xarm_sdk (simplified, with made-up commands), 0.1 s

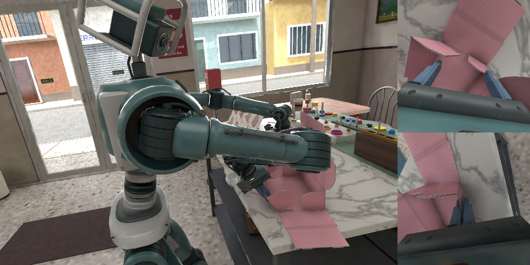R 386 -40 38, 51 -17 -84, -80 27 -54, 3. L 539 101 83, 0 -1 -100, 100 -5 0, 95. Base. Camera 14 -673 530, 22 93 -30, 96 -26 -11
right.set_servo_cartesian([386.3, -39.7, 38.4, -147.6, 0.1, -108.6])
right.set_gripper_position(23)
left.set_servo_cartesian([539.0, 100.8, 83.4, 179.9, 0.7, 87.0])
left.set_gripper_position(731)
base.move(0.0, 0.0, 0.0)

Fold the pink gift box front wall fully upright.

right.set_servo_cartesian([390.2, -41.2, 37.0, -153.2, -0.2, -108.6])
right.set_gripper_position(0)
left.set_servo_cartesian([535.9, 102.7, 72.2, 182.4, 0.3, 87.1])
base.move(0.0, 0.1, 0.0)
